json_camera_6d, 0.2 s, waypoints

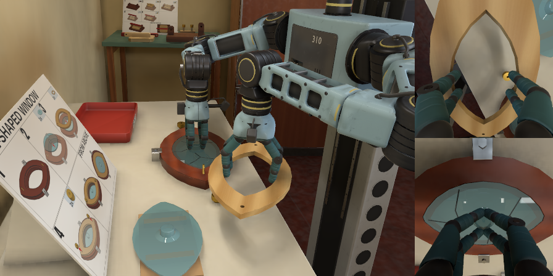R -32 16 1076, -3 92 40, 16 40 -90, 0, tips 19 -5 130, 19 6 131, -19 5 131, -19 -7 131. L 93 68 810, -3 92 40, -98 -11 17, 80, tips 18 49 132, 19 -47 132, -19 -47 132, -19 49 132. Base. Camera 493, 3 -91 -40
{"right": {"position": [-0.032, 0.016, 1.076], "rotation": [0.987, -0.041, 0.157, 0.160, 0.400, -0.903], "gripper": 0.000, "thumb": [0.019, -0.005, 0.130], "index": [0.019, 0.006, 0.131], "middle": [-0.019, 0.005, 0.131], "ring": [-0.019, -0.007, 0.131]}, "left": {"position": [0.093, 0.068, 0.810], "rotation": [-0.197, 0.385, -0.902, -0.980, -0.106, 0.169], "gripper": 0.080, "thumb": [0.018, 0.049, 0.132], "index": [0.019, -0.047, 0.132], "middle": [-0.019, -0.047, 0.132], "ring": [-0.019, 0.049, 0.132]}, "base": [0.000, 0.000, 0.000]}

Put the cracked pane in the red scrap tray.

{"right": {"position": [-0.032, 0.012, 1.075], "rotation": [0.987, -0.044, 0.156, 0.161, 0.398, -0.903], "gripper": 0.000, "thumb": [0.019, 0.005, 0.126], "index": [0.019, -0.011, 0.123], "middle": [-0.019, -0.011, 0.123], "ring": [-0.019, 0.010, 0.122]}, "left": {"position": [0.093, 0.068, 0.809], "rotation": [-0.197, 0.385, -0.902, -0.980, -0.106, 0.168], "gripper": 0.112, "thumb": [0.019, 0.084, 0.119], "index": [0.019, -0.093, 0.111], "middle": [-0.019, -0.092, 0.112], "ring": [-0.019, 0.093, 0.111]}, "base": [0.000, 0.000, 0.000]}
